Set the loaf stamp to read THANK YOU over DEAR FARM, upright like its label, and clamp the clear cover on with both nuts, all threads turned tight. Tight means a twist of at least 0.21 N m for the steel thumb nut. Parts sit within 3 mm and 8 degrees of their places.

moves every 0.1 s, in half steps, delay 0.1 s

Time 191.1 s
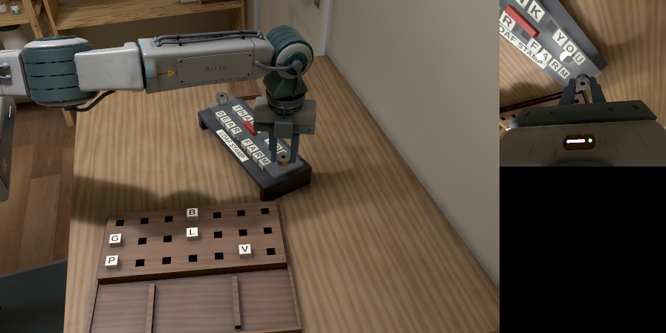C543 R515653421500600500595500468027e429589403

R502504500500612500500
R502504500500612500500
R502504499500612500500
R502504499498612500500
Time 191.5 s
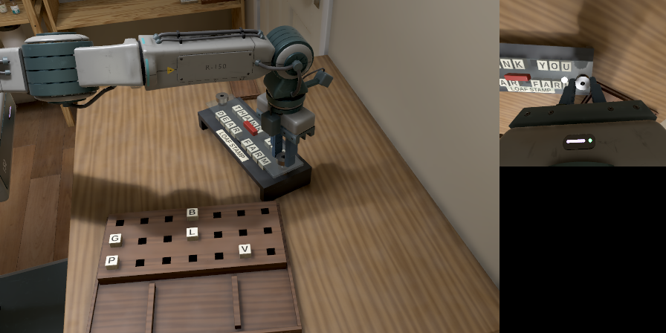C543 R515653421499600500545500411027e429588404

R502504499498612500500
R502504499498612500500
R502504499498612500500
R502504499498612500500
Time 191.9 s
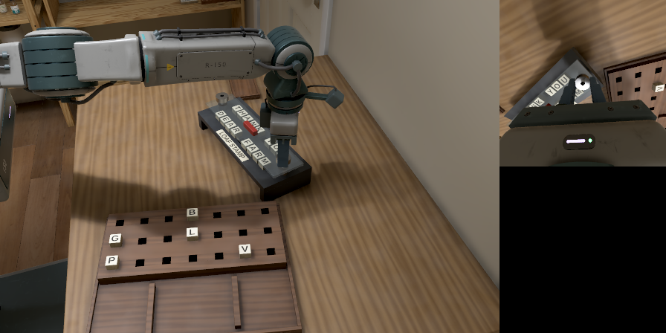C543 R515653421499600500479500402027e429587404

R502504499498612500500
R502504499498610500500
R500504498498610500500
R500504498498612500500
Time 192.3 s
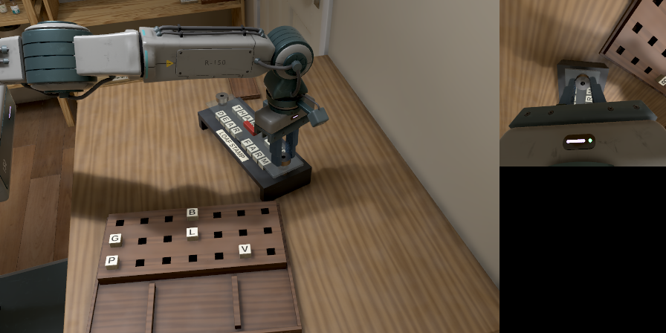C543 R515653422500600500417500444027e429586405

R500504498498612500500
R500504498498612500500e501488511
R500506498500612500500
R500506498500612500500
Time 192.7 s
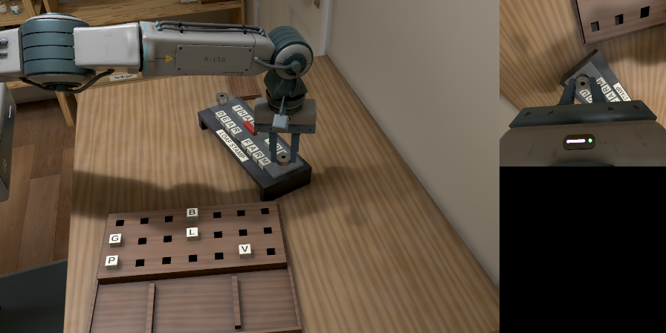C543 R515653422500600500402500517027e429584406

R500506498498612500500
R500506498498604500500
R500506498500568500500
R500506498500530500500
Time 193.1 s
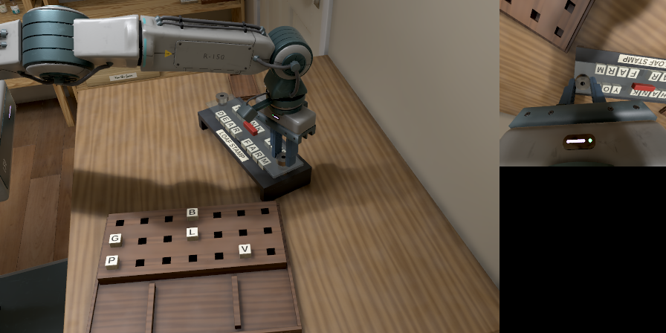C543 R515653422500600500441500580027e429581408

hold
hold
R500506498498500501511
hold
